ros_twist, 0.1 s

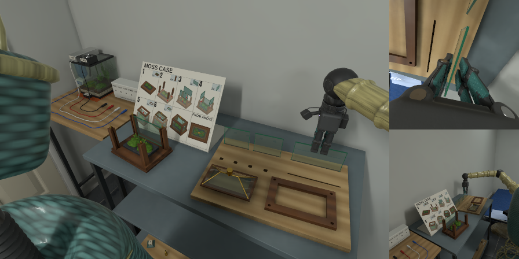R 718 -445 107, 0 0 -100, 100 -9 0, 18. Camera -18 -289 660, 75 30 -59, 34 -94 -5

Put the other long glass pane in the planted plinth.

twist: {linear: {x: -0.007, y: -0.006, z: -0.020}, angular: {x: 0.00, y: 0.00, z: 0.00}}
gripper: {position: 0.018}
